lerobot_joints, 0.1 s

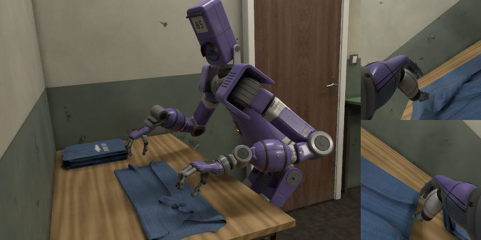R joints 40 36 -19 125 24 -78 27, 495 -181 889, 14 3 -99, 98 17 14, 51, tips 14 14 125, 21 80 126, 3 80 126, -13 81 121. L joints -25 20 22 143 -10 -21 40, 349 327 901, 64 11 -76, -75 -13 -65, 51, tips 15 -14 125, 21 -80 125, 4 -80 126, -13 -81 122. Torso joints 426. Base. Camera 520 1320 1361, -16 -96 -21, -98 18 -7
{"right_j1.pos": 40.1, "right_j2.pos": 36.3, "right_j3.pos": -19.1, "right_j4.pos": 125.4, "right_j5.pos": 24.2, "right_j6.pos": -78.4, "right_j7.pos": 26.6, "right_grip.pos": 53, "right_thumb_x.pos": 14.5, "right_thumb_y.pos": 13.9, "right_thumb_z.pos": 124.6, "right_index_x.pos": 21.0, "right_index_y.pos": 79.9, "right_index_z.pos": 125.6, "right_middle_x.pos": 3.5, "right_middle_y.pos": 79.8, "right_middle_z.pos": 125.6, "right_ring_x.pos": -12.8, "right_ring_y.pos": 81.0, "right_ring_z.pos": 121.4, "left_j1.pos": -25.5, "left_j2.pos": 19.9, "left_j3.pos": 21.8, "left_j4.pos": 142.7, "left_j5.pos": -9.5, "left_j6.pos": -21.2, "left_j7.pos": 39.9, "left_grip.pos": 53, "left_thumb_x.pos": 14.5, "left_thumb_y.pos": -14.0, "left_thumb_z.pos": 124.6, "left_index_x.pos": 21.2, "left_index_y.pos": -80.0, "left_index_z.pos": 125.2, "left_middle_x.pos": 4.1, "left_middle_y.pos": -80.1, "left_middle_z.pos": 125.6, "left_ring_x.pos": -12.9, "left_ring_y.pos": -80.6, "left_ring_z.pos": 121.8, "t1.pos": 425.9, "forward.pos": 0.0, "left.pos": 0.0, "turn_left.pos": 0.0}

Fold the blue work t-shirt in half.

{"right_j1.pos": 40.8, "right_j2.pos": 36.5, "right_j3.pos": -18.9, "right_j4.pos": 125.9, "right_j5.pos": 24.9, "right_j6.pos": -79.4, "right_j7.pos": 26.7, "right_grip.pos": 53, "right_thumb_x.pos": 14.6, "right_thumb_y.pos": 13.7, "right_thumb_z.pos": 124.6, "right_index_x.pos": 20.9, "right_index_y.pos": 79.9, "right_index_z.pos": 125.6, "right_middle_x.pos": 3.5, "right_middle_y.pos": 79.8, "right_middle_z.pos": 125.6, "right_ring_x.pos": -12.7, "right_ring_y.pos": 80.4, "right_ring_z.pos": 121.4, "left_j1.pos": -25.6, "left_j2.pos": 20.9, "left_j3.pos": 21.9, "left_j4.pos": 143.2, "left_j5.pos": -10.6, "left_j6.pos": -22.0, "left_j7.pos": 41.7, "left_grip.pos": 53, "left_thumb_x.pos": 14.7, "left_thumb_y.pos": -13.7, "left_thumb_z.pos": 124.6, "left_index_x.pos": 21.1, "left_index_y.pos": -80.2, "left_index_z.pos": 125.2, "left_middle_x.pos": 4.1, "left_middle_y.pos": -80.1, "left_middle_z.pos": 125.6, "left_ring_x.pos": -12.8, "left_ring_y.pos": -80.7, "left_ring_z.pos": 121.8, "t1.pos": 425.0, "forward.pos": -0.1, "left.pos": 0.0, "turn_left.pos": 0.0}
